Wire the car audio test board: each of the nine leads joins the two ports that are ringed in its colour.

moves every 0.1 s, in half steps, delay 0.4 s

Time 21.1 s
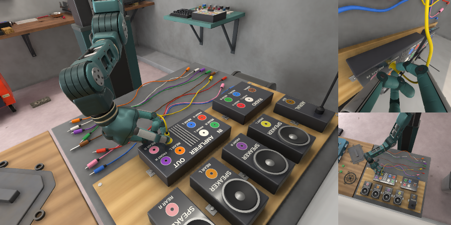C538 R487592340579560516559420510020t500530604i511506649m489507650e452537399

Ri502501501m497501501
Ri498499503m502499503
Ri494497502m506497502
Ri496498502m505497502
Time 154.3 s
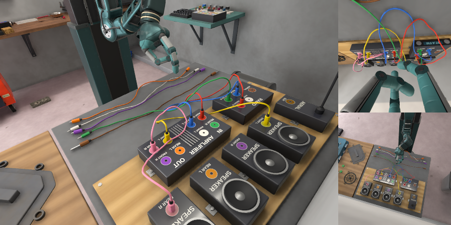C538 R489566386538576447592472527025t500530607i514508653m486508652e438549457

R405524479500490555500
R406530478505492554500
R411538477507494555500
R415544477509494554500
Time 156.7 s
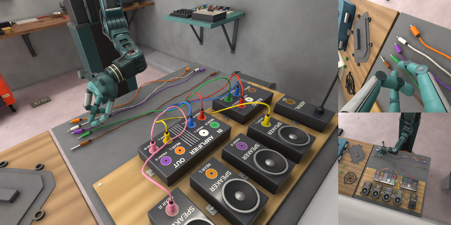C538 R425597368451577459559564550024t500530607i514508653m486508652e440549460

R494518494
R498512497
hold
Rm499501501
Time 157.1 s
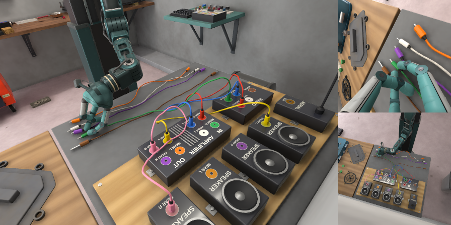C538 R422603365451577459559564549025t500530607i514508653m486508652e441549457

Ri502501502m498501502
Ri503502503m497502503
Ri492496499m508496499
Ri483490490m517490490
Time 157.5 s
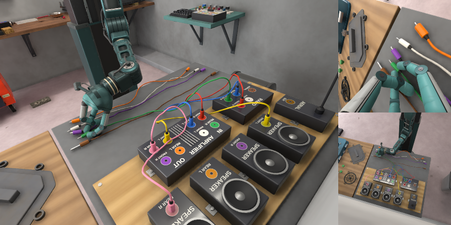C538 R421604365451577459559564549023t500530607i513507652m487507652e441549456

Ri485491490m516491490
R498506501500500500500t500500499i486493490m514493490
Ri487493491m513493491
Ri487493492m513493492
R500504500i487493492m513493492
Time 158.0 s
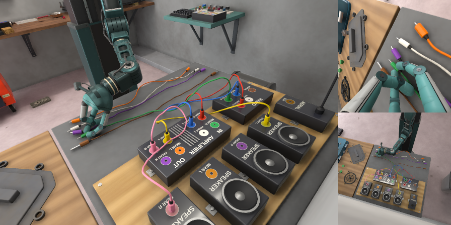C538 R421604365451577459559564549019t500529607i511506652m490506652e441549456

hold
hold
hold
hold
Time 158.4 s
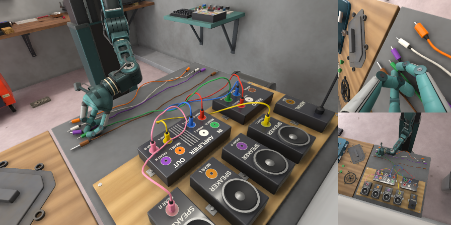C538 R421605365450576459559565549019t500530606i510506651m489506651e441549456

hold
R503486501496504493500
R506466498488508486500
R514440493480514477500
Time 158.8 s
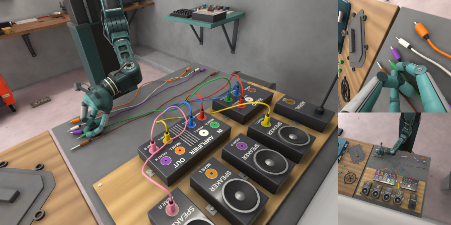C538 R421605365450576459559565549019t500529606i511506651m490506651e441549456

R526422488473518470500
R537412480469518463500
R547412476469520460500
R553414472468520459500
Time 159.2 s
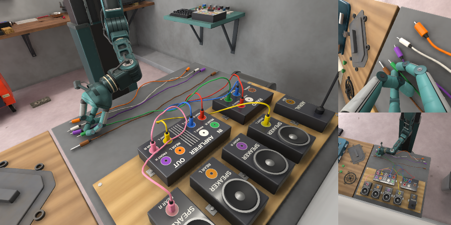C538 R422600364454577456565563543019t500530606i511506651m490506651e441549458

R560420470468520459500
R564428470470522458500
R568436469471522457500
R574450471473522455500
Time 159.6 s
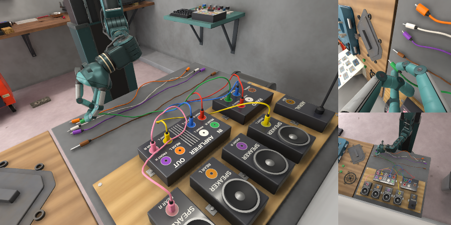C538 R430584360467577446583551522019t500530606i511506651m490506651e441549457

R578462470475522454500
R584474471476522453500
R588484473479522454500
R593492477483524452500
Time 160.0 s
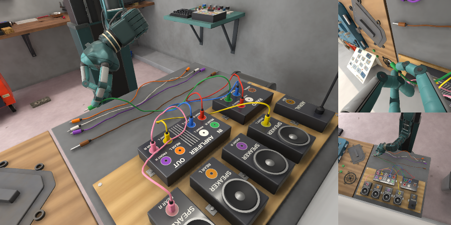C538 R446566353482571432598521497019t500530606i511506651m490506651e446549447

R597498480484526451500
R598504486485526452500
R599510490488526453500
R599514497491528453500
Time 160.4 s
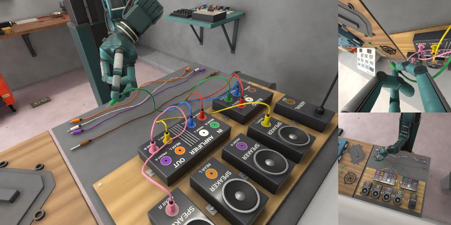C538 R464561347493563422597485479019t500530606i511506651m490506651e453547438

R598518503493528452500
R595522514495530453500
R592524521499532455500
R586528525503534457500
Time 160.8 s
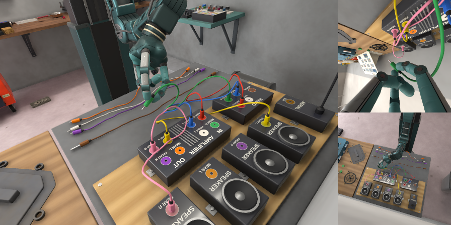C538 R486563344498556417580451464019t500529606i511506651m490506651e462544432

R579532529503536457500
R571538532504538459500
R563544530505538461500
R547546524504534466500
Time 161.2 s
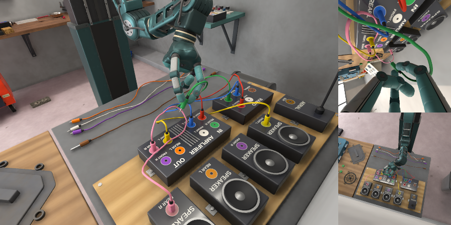C538 R506567347496555416549428451019t500530606i511506651m490506651e471540429

R530544516504530473500
R515534509504522481500
R505524504504514488500
R501514502501506494500
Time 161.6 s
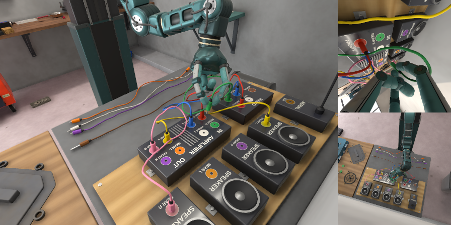C538 R521576354490559420512421440019t500529606i511506651m490506651e477538429

R500506500501502497500
hold
hold
hold
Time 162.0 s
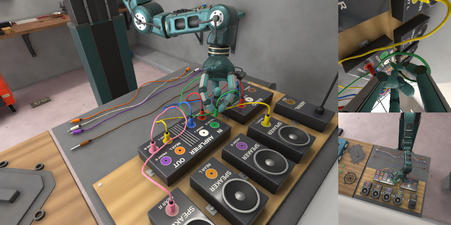C538 R524583356485562423493422438019t500530606i511506651m490506651e478537428

R497512499497500499500
R497522499494500499500
R498522501496500498500
R500514500
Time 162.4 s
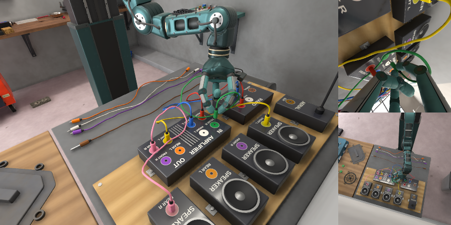C538 R524584356486563423492422438019t500530606i511506651m490506651e477537428

R500510500
R500510500
hold
hold
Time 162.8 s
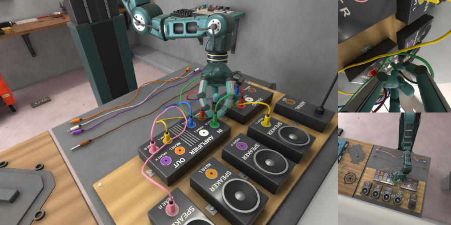C538 R523588356486561422491421440019t500530606i511506651m490506651e476538429

hold
hold
hold
R500508500
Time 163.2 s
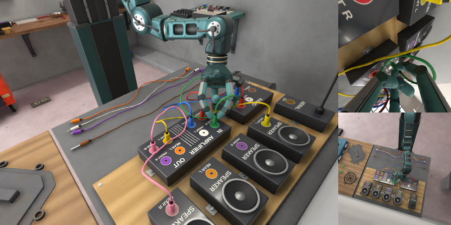C538 R524588356486561422491421440019t500530606i511506651m490506651e476538429

R500514500
R497518499
R497516499
R497520499
R497522499
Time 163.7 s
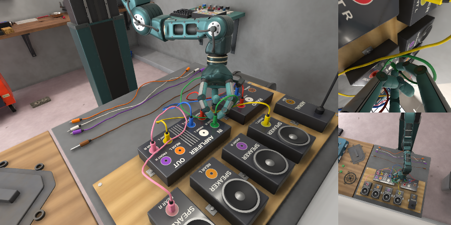C538 R524589356486561422491421440019t500529606i511506651m490506651e477538429

R497520499
hold
hold
hold
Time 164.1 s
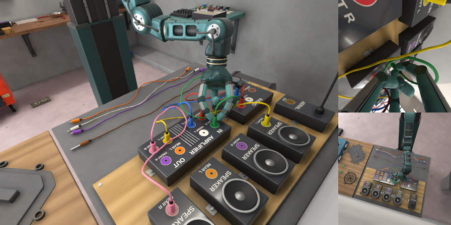C538 R524590356486560421491420440019t500530606i510506651m490506651e477538429

hold
Rt500500501i498499498m502499498
Rt500500498i508505499m492505499
hold
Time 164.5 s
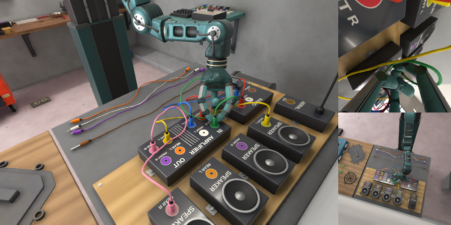C538 R524591356486560421491420440018t500530606i510506650m490506650e477538429

Ri508505498m491505499
Ri503502502m498501502
Rt500500501i498499503m502499503
Ri495497502m505497502
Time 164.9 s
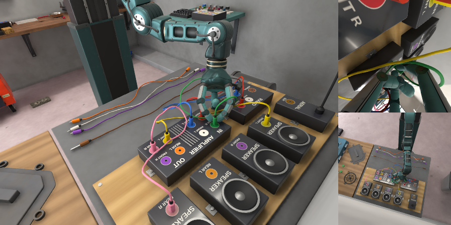C538 R523592356486561422491421440026t500530604i515509649m485508649e477538429

Rt500500502i496498502m504498502
Rt500500502
Ri499499501
Ri498499501
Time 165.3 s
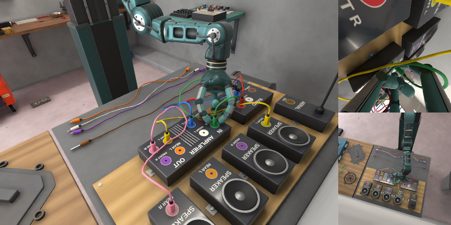C538 R523592356486561422491421440028t500530605i516509651m484509652e477538429

Ri497498500
R501498497
R501476494499500498500i497498498
R499456491496500498500
R498464494i498499497
R498484497i501500498
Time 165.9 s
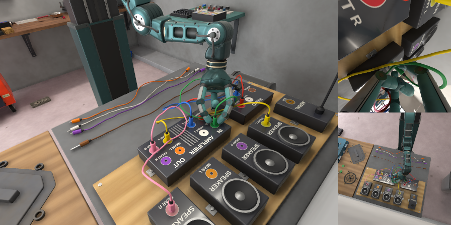C538 R523592356486561422491421440025t500530607i514508653m485509653e477538429

Ri502501501
Ri503502502
Ri502501502
Rt500500499i498499501m502499500
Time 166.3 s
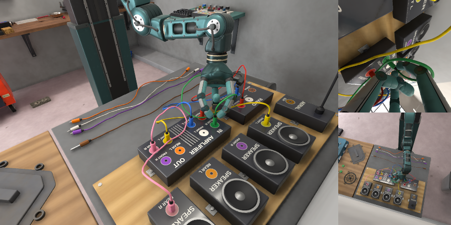C538 R523586355487560421491420441022t500530607i511506651m486508653e476538429

Rt500500498i483490490m517490490
hold
Ri485491489m516491489
Rt500500501i484491489m516491489
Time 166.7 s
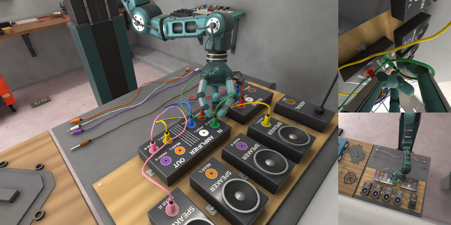C538 R523586355487560421491420441024t500530607i514508652m486508653e476538429

Ri484491489m516491489
hold
Rt500500501
hold
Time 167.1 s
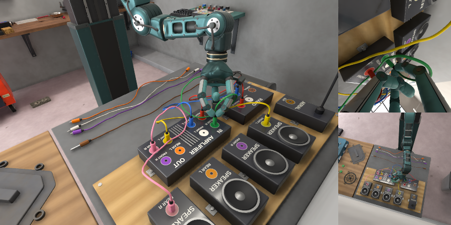C538 R523586355487560421491420441015t500530605i508504650m492505650e476538429

Rt500499498
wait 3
R500502500
R500508500
R500514500
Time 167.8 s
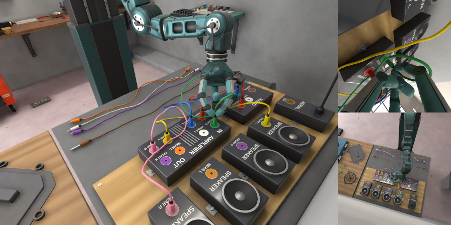C538 R523585355487560421491420441014t500529604i508504650m492505650e476538429

R500520500
R500526500502500499500t500501502
R498532501
R497532499t500500499
R496534501
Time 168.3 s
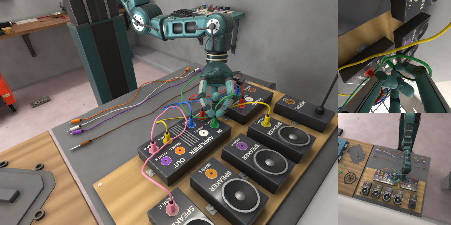C538 R523586354487559420490419442015t500529604i508505650m492505650e476538429

R496538501
R497534499
hold
hold
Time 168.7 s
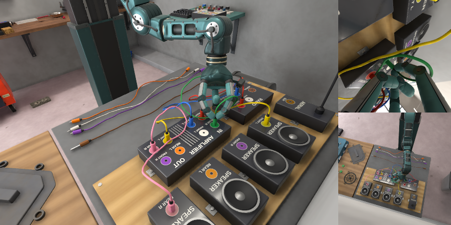C538 R524588354488559420489419442016t500529604i508505649m491505650e476538429

hold
R496532501t500501503i500500498m502499497
Ri508504499m492504499
Ri508505499
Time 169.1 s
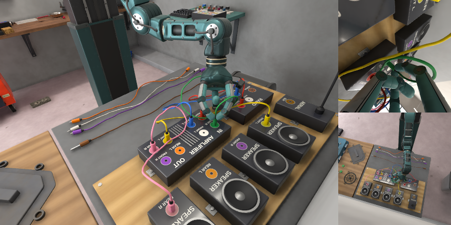C538 R524589354488558419489419443016t500529604i508505649m491505650e476538429

Rt500499498i508505498m492505498
Ri507504499m495503500
Ri501501502m500500502
Ri495497502m504498502
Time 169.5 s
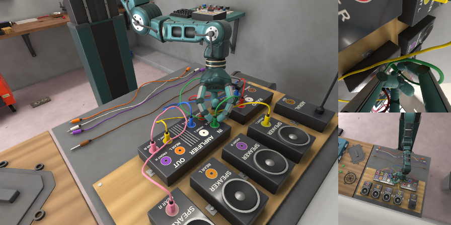C538 R523593355487560421490420441026t500530607i515509648m485509648e476538429

Ri493496502m505497502
Rt500501501i496498503m502499503
hold
Rt500501502i500500502m500500501
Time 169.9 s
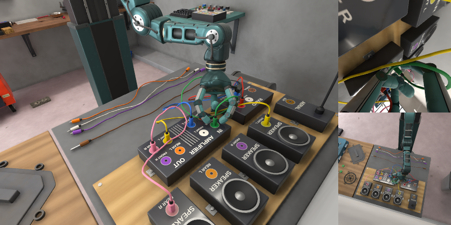C538 R523593355487560421490420441031t500529604i519511649m482510650e476538429

hold
R501500502t500500501
R503490515
R508472531
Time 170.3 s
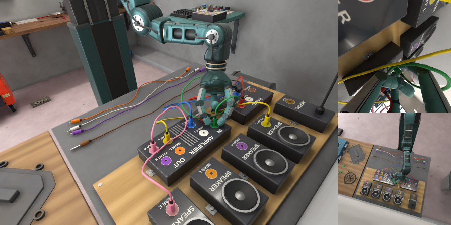C538 R523593355487560421490420441027t500530606i515509652m483510653e476538429

R521446553
R533424572
R531420576506502491500
R521428572514502481500
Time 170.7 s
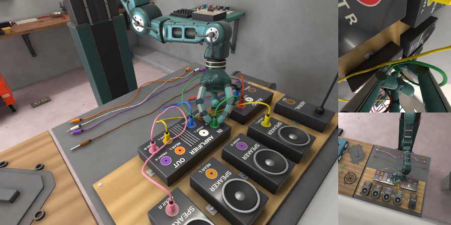C538 R524590358487560421490420441027t500530607i515509653m484509652e475539431

R514440577522500471500
R510450589527500465500
R505466595532502462500
R500478598537502461500
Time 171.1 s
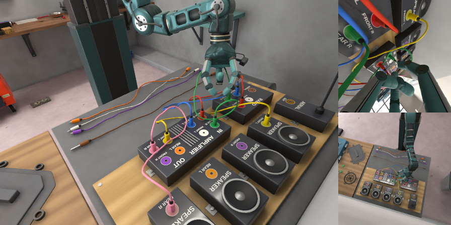C538 R530574373491564424484424437027t500530607i515509653m484509652e476540436

R492490596542504465500
R483496595546504472500
R474500596550502477500
R469504595551502483500
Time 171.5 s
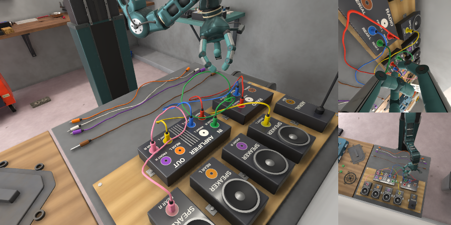C538 R531566393511580440467446422027t500530607i515509653m484509652e469544440

R462510592554500488500
R458516590555496493500
R454522587555494497500
R455528585555492500500
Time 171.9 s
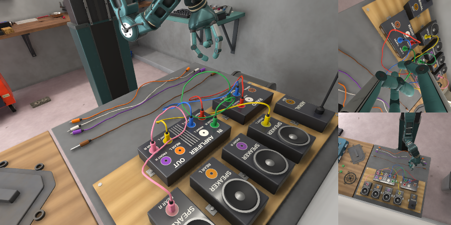C538 R527566415524592470459482411027t500530607i515509653m484509652e458547444

R457536581553490501500
R461544578553488501500
R464554576553486501500
R468564571550486500500
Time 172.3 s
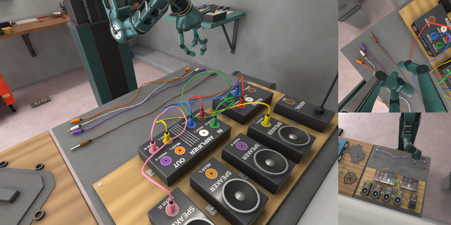C538 R519570432528596504461515409027t500530607i515509653m484509652e451548448

R480568556539488501500
R490564540527490501500
R499550524517494501500
R502534513509496499500
